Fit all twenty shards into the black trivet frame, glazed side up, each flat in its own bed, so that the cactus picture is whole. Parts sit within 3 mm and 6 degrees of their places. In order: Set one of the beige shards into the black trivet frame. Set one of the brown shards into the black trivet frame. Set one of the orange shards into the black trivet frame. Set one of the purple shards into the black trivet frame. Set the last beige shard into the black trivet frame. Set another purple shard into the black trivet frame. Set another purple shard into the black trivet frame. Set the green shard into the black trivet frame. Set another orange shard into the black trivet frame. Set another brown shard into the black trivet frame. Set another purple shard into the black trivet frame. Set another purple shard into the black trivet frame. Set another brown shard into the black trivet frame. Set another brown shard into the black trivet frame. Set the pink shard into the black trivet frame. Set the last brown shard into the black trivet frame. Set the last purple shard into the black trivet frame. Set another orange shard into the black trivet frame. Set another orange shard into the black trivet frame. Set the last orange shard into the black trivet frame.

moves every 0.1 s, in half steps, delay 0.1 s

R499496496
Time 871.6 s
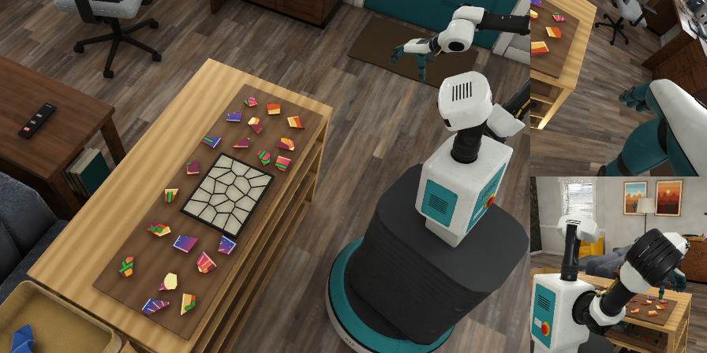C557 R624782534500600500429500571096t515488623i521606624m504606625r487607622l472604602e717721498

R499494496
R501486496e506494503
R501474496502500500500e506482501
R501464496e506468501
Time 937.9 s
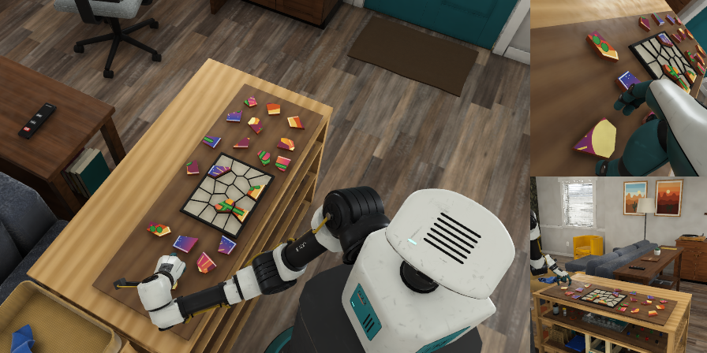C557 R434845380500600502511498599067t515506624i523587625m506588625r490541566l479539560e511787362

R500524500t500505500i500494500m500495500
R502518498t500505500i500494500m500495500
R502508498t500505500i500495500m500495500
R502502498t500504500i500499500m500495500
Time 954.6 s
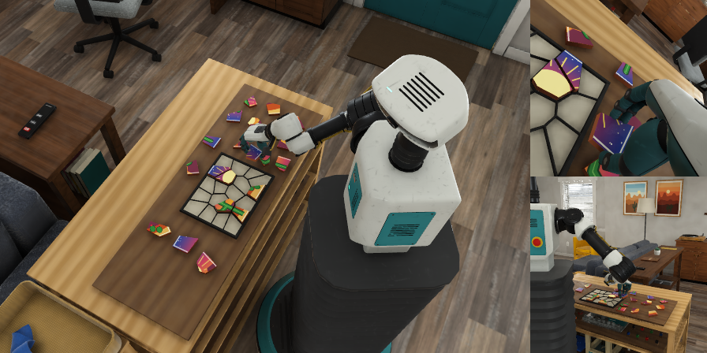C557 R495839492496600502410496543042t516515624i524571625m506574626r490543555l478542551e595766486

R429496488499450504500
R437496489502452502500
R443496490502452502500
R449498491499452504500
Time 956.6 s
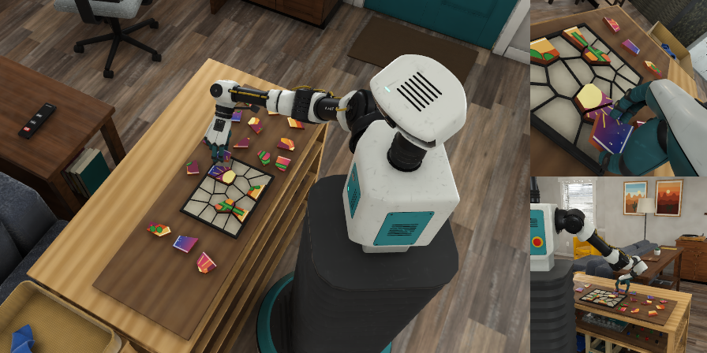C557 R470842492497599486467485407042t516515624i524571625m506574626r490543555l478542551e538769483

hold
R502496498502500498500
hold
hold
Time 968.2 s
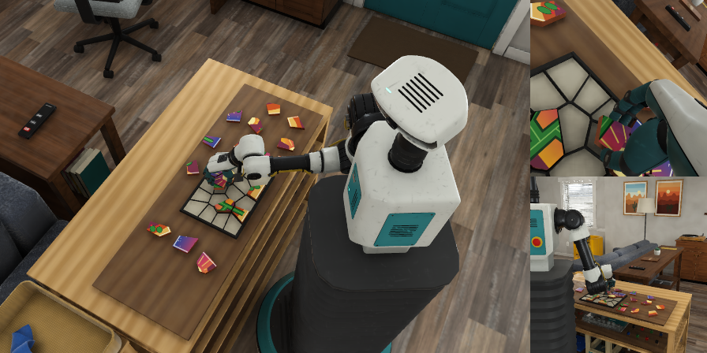C557 R468845465497600494402498520035t515519625i524568625m506570626r490543556l478541551e573792455

R500514498
R500510498
R500506498
hold
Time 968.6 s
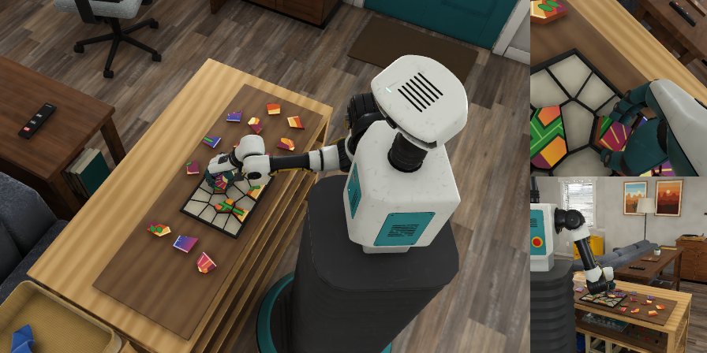C557 R468849465496599490402498520035t514519625i524568625m506570626r490543556l478541551e572791455

hold
Rt501510498i499496499m500495498
Rt500503500i500499500m500498500
Rt500499500i500501500m500501500
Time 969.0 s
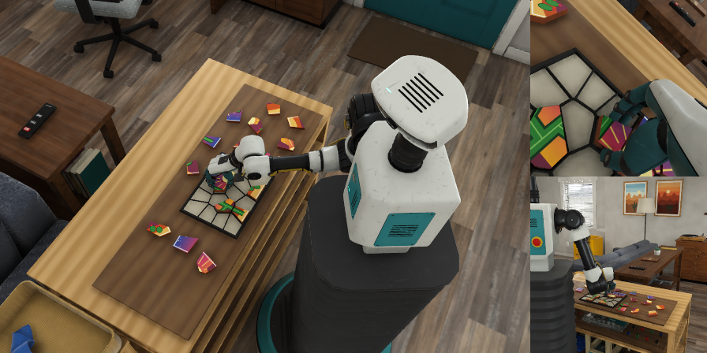C557 R468849465496599490402498520035t515518625i524568625m506570626r490543556l478541551e572791455

Rt500497500i500503500m500503500
R500490498t500495500i500505500m500505500
R500478498t500484499i500519499m500518499r500499502l500500503
R500462500t500480500i500525500m500524500r500498506l500499503
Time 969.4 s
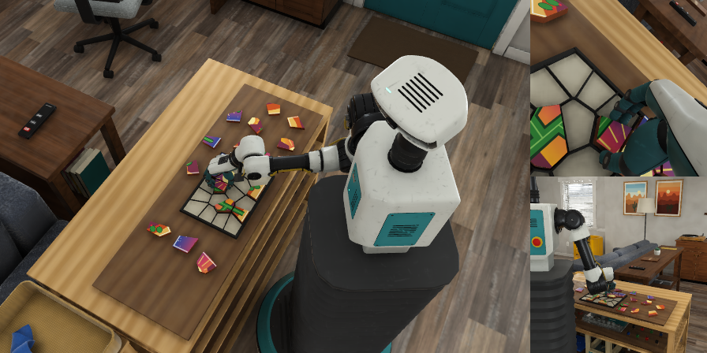C557 R468849465496599490402498520042t515515625i524571625m507573626r490543556l478541551e573791455

R506452503500504500500t500486500m500518500r500499504l501498506
R520458514502512498500l500499504
R536472528504522499500r500500502
R556486542504534499500l500500502
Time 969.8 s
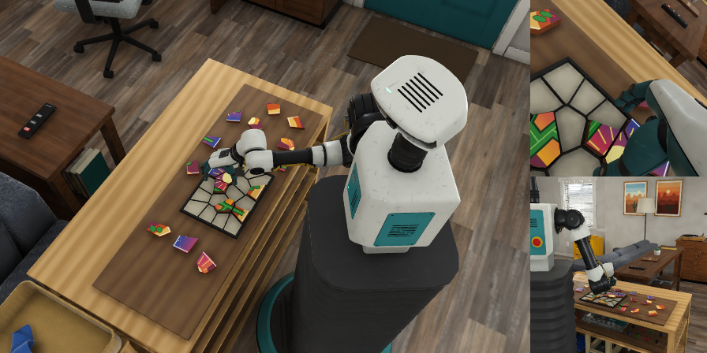C557 R470841467496600491403498524083t515497625i524595625m507596626r490541561l478540556e575790459

R572494555504544499500r500500502
R579498560505548497500r500500502
R583498563507550497500r500500502l501500501
R580500564507552495500r500500502
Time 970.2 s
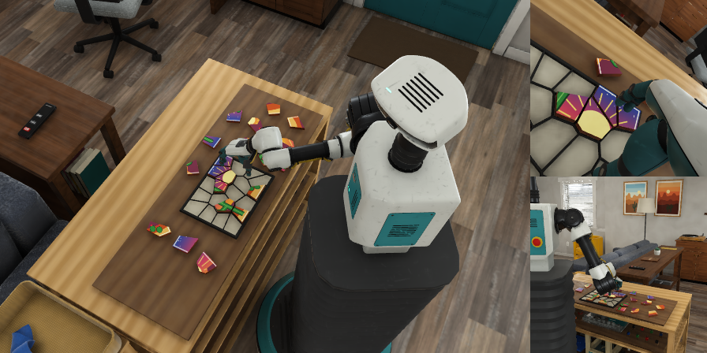C557 R484839478495600495414498551084t515497625i524596625m507596626r490541563l478540558e588784467

R577502562505550495500
R568512554505542495500r500499501l500499501
R555520544503534494500r500499501
R534520526503524496500
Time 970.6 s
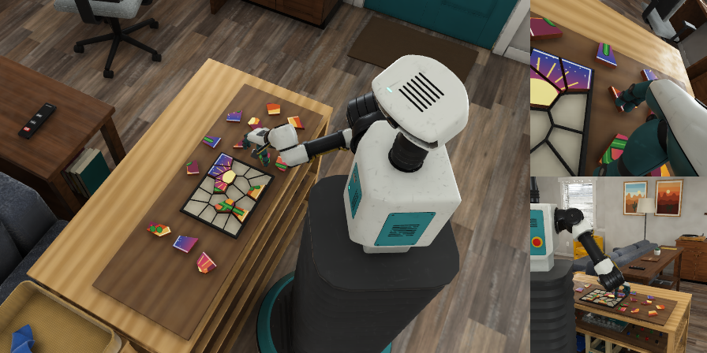C557 R499840491497600500435498576084t515497625i524596625m507596626r490541565l479540559e597775474

R516514513502512498500
R504508503
hold
R498498498
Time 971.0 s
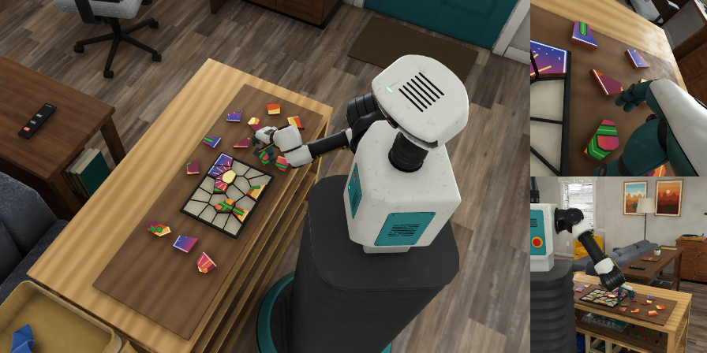C557 R506844496499600502446498584084t515497625i524596625m507596626r490540566l478539560e598775474

hold
R500500498t500504500i500495500m500496500
R498508498500502500500
R498518498i500495500m500496500
R498524498t500503500i500495500m500496500
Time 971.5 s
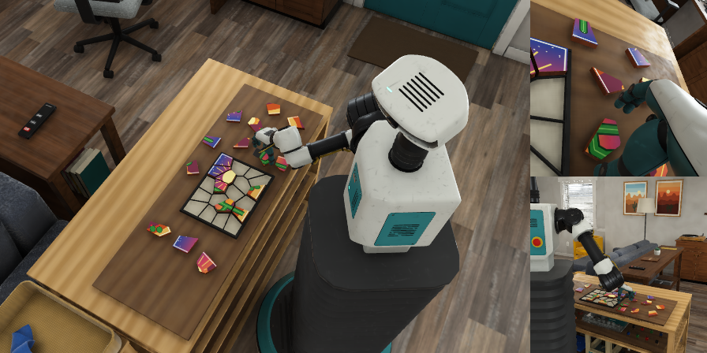C557 R506846496499600501447498585076t515500625i524591625m507593626r490540566l478539560e598775473

R496526497t500503500i500495500m500496500
R498520498t500503500i500495500m500495500
R498510498t500503500i500495500m500495500
R498502498t500503500i500495500m500495500
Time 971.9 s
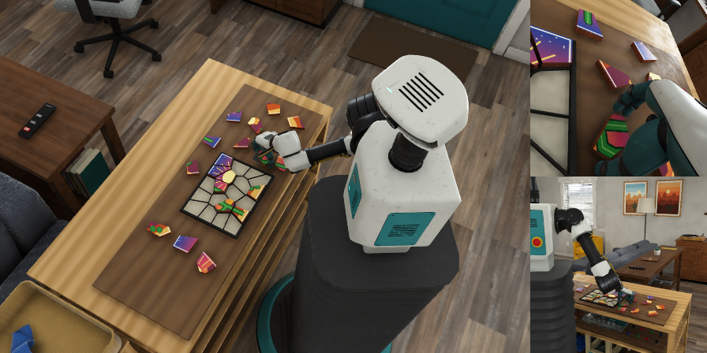C557 R506851496499600501447498585067t515504625i524585625m507587626r490540566l478539560e597779469

Rt500503500i500495500m500495500
Rt500503500i500495500m500495500
Rt500503500i500495500m500494500
Rt500503500i500495500m500494499
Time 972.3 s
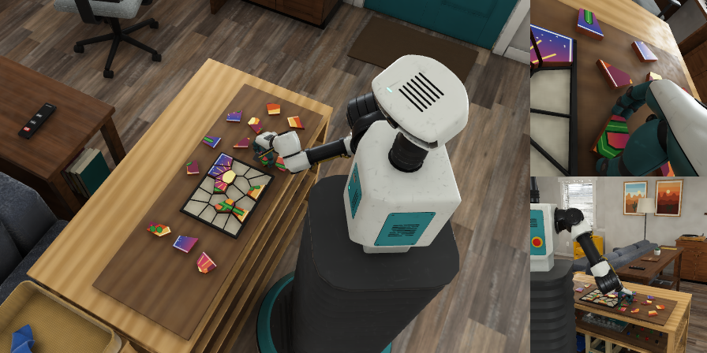C557 R506851496499600502447498585058t515507625i524579625m507582626r490540566l478539560e597779469

Rt500499500i500495500m500499499
Ri500495500
Rt500503500i500499500m500498500
Rt500509500i500499500m500496500r500500499l501501498
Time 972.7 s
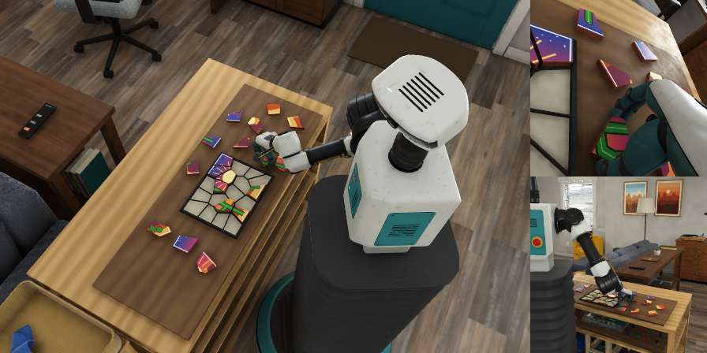C557 R506851496499600501447498585056t515506625i524575626m506579625r490540566l478539560e597779469

Rt501514499i499497499m500494499r500500497
Ri499495499l501500497
Rt501513499i499493499m500492498r500500497l501500497
Rr500500497
R498490498r500500497l500500498
R498478498t500513500r500500497l500500498
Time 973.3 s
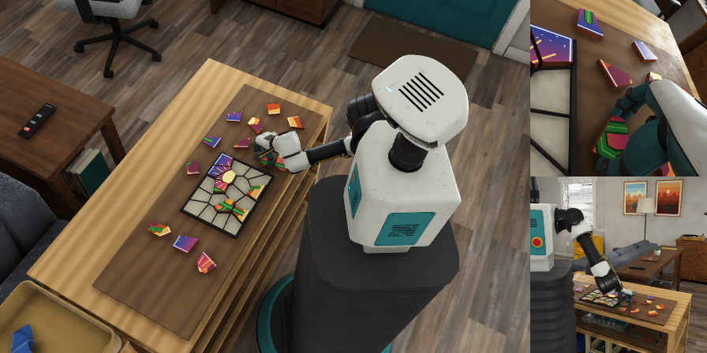C557 R506851496499600502447498585054t516508624i524575625m506579625r490540562l479539556e597779469

R496458497500498498500
R495444495500494498500r500501497l500501498
R486446486500484500500
R476458474500474500500
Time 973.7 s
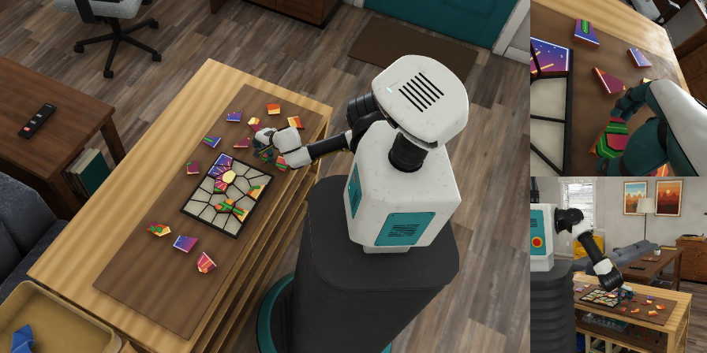C557 R506844496499600502445498584054t515507625i524574625m506578625r491540559l479540553e598775474

R462476459500460500500i500495499r499501499l500501498
R454490450500448500500
R448496445500442500500
R447498442500440500500r500501499l500501499
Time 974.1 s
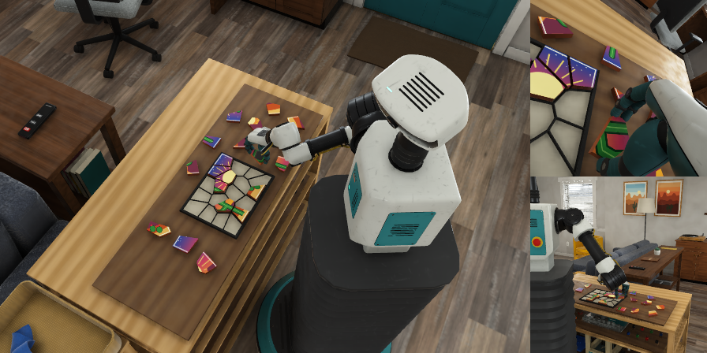C557 R499838488499600501424498565054t515507625i524574625m507578625r490541557l478541551e597774476

R447498442500438500500
R449498443498438500500
R448496445498438500500
R446496444500438500500
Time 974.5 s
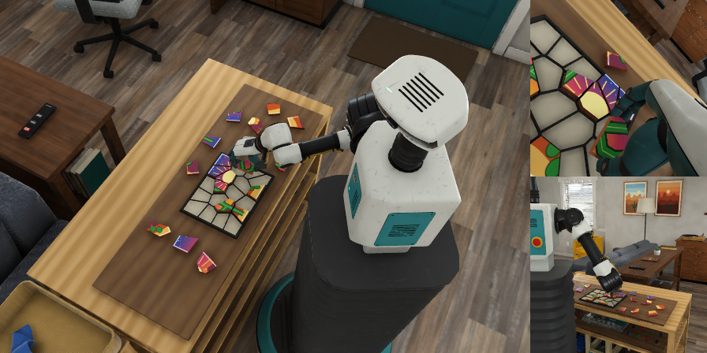C557 R488838476499600501403499526054t515507625i524574625m507578625r490542556l478542550e592779472

R447498442500440500500
R449498443500440500500
R449498443500438500500
R448502445498440500500
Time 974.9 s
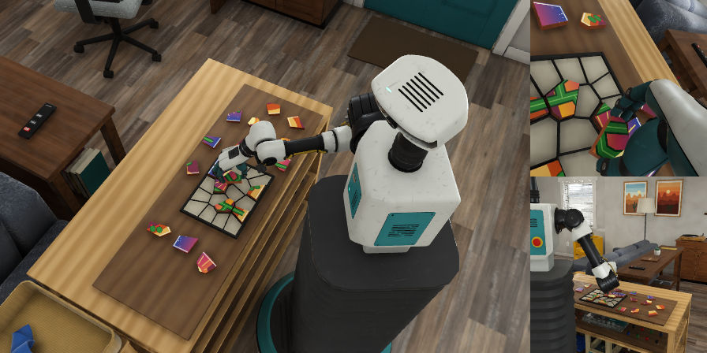C557 R477838464498600501402499481054t515507625i524574625m507578625r490542556l478542550e581784469

R455514452498448500500
R466522460500458500500
R478522474500474500500
R488514486500486500500
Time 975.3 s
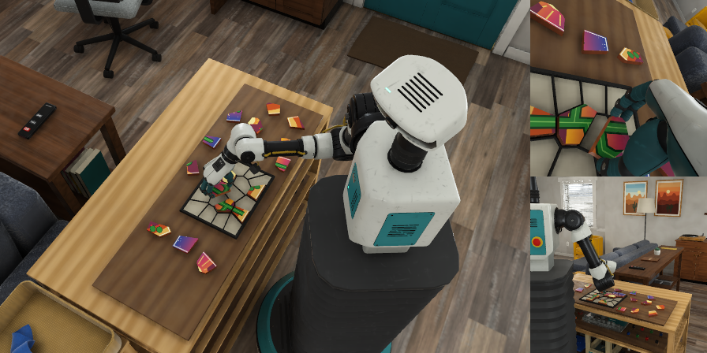C557 R468842454498600500417499445054t515507625i524574625m507578625r490542556l478542550e566789462

R497506493
hold
hold
R500500498
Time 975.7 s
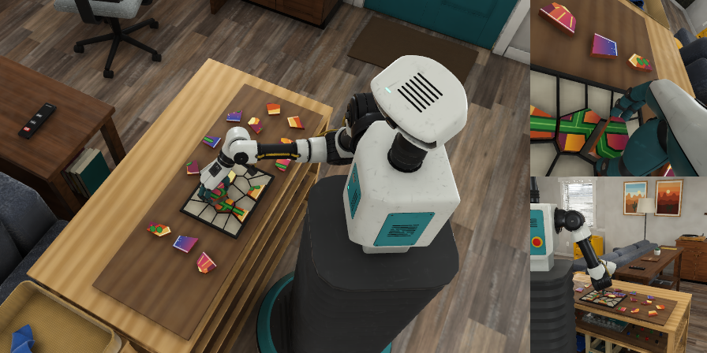C557 R466844453498600500420499440054t515507625i524574625m507578625r490542556l478542550e563790460

R501504496
R499510496502502498500
R499514496
R501516496
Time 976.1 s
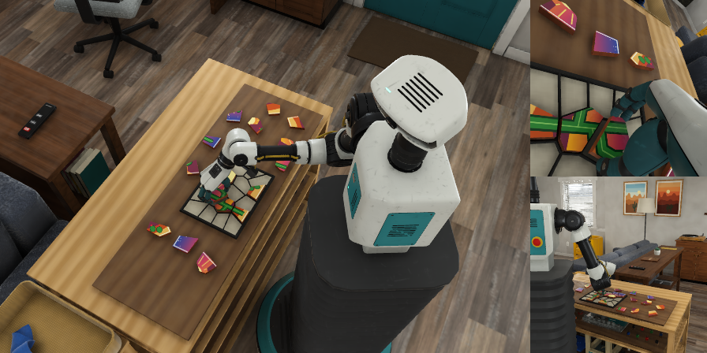C557 R466845452499600500420499440054t515507625i524574625m507578625r490542556l478542550e563790459

R500516498
R500510500
R500504498
R500500498
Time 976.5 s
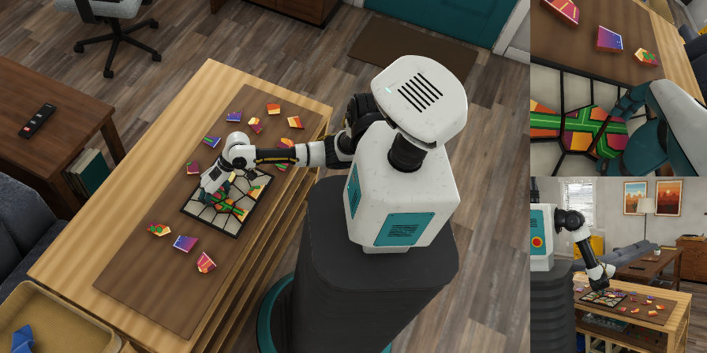C557 R466849452499600501420500441054t515507625i524574625m507578625r490542556l478542550e562791458

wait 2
Rt501507500i499497500m500497500
Rt500499500i500499500m500499500
Rt500498500i500502500m500502500
Rt500496500i500504500m500504500
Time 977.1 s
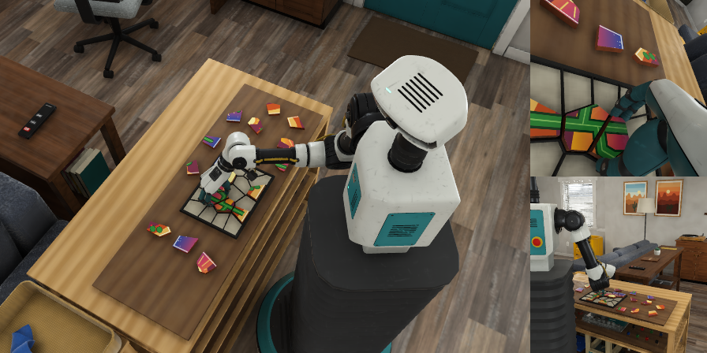C557 R466849452499600501420500441055t516507625i524575626m507579625r490542556l478542550e562791457

R500490498t500495500i500513500m500510500r500499502l500499501
R500480498t500496500m500510500r500497503l501498505
R502464500t500501500m500505500r500499506l500498504
R504454503500504500500t500504500r500499504l501498504
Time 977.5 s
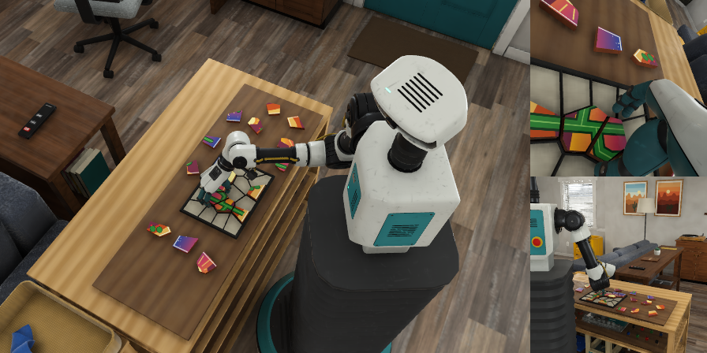C557 R466847452499600501420500441070t515501625i524586626m507588625r490541558l478541552e563791458

R512458510500514500500r500500503l500499504
R523472520500526500500r500500502l501500504
R535486530500540500500r500500502
R544494540500550500500r500500502
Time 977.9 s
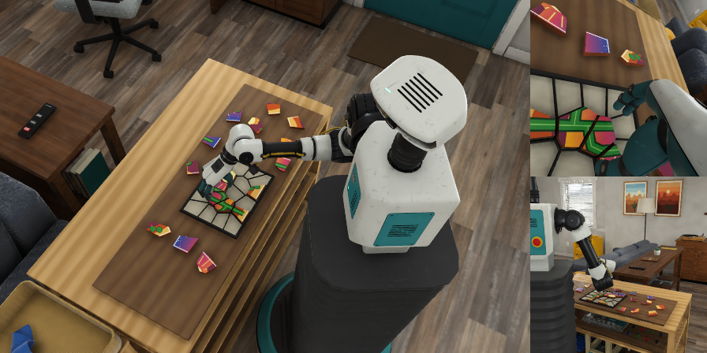C557 R469840455499600501414500449068t516505625i524588626m507588625r490540563l478539558e568789463

R547498544500556500500r500500502l500500501
R549498545500558500500r500500502
R549498545500558500500
R549498547500558500500
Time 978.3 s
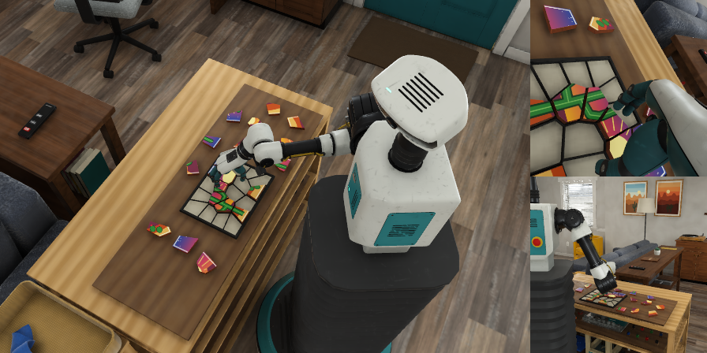C557 R479839465499600501401499487068t516505625i524588626m507588625r490540565l479539559e582785467

R549498547500560500500
R549500547500560500500
R549500547502558500500
R549500547502560500500
